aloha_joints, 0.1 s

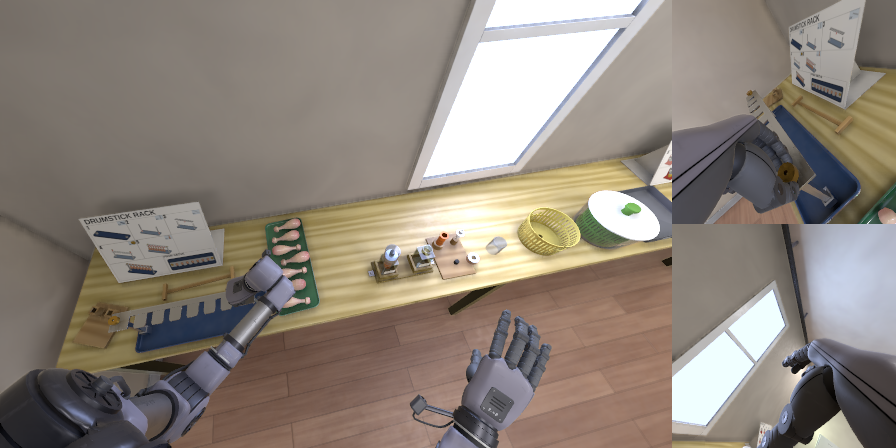R joints -25 3 138 164 14 -164, 447 -165 519, 89 -5 -45, 45 1 89, 96, tips 15 -12 123, 26 105 124, 5 106 125, -16 106 122, -40 102 103. L joints -8 10 92 -19 -107 126, 275 431 197, 0 0 -100, 62 -79 0, 21, tips 15 -28 124, 22 -64 125, 5 -63 125, -11 -40 66, -27 -38 59. Torso joints 783. Base. Camera 218 38 1043, 45 30 -84, 55 -83 0
[-0.144, 0.175, 1.604, -0.336, -1.861, 2.196, 0.22, 0.015, -0.028, 0.124, 0.022, -0.064, 0.125, 0.005, -0.063, 0.125, -0.011, -0.040, 0.066, -0.027, -0.038, 0.059, -0.429, 0.052, 2.405, 2.858, 0.242, -2.857, 1.00, 0.015, -0.012, 0.123, 0.026, 0.105, 0.124, 0.005, 0.106, 0.125, -0.016, 0.106, 0.122, -0.040, 0.102, 0.103, 0.783, 0.000, 0.000, 0.000]

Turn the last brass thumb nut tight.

[-0.228, 0.160, 1.668, -0.435, -1.698, 1.966, 0.04, 0.018, -0.061, 0.110, 0.021, -0.048, 0.119, 0.005, -0.047, 0.117, -0.011, -0.040, 0.063, -0.027, -0.038, 0.056, -0.430, 0.052, 2.405, 2.859, 0.241, -2.859, 1.00, 0.015, -0.012, 0.123, 0.026, 0.105, 0.124, 0.005, 0.106, 0.125, -0.016, 0.106, 0.122, -0.040, 0.102, 0.103, 0.783, 0.000, 0.000, 0.000]
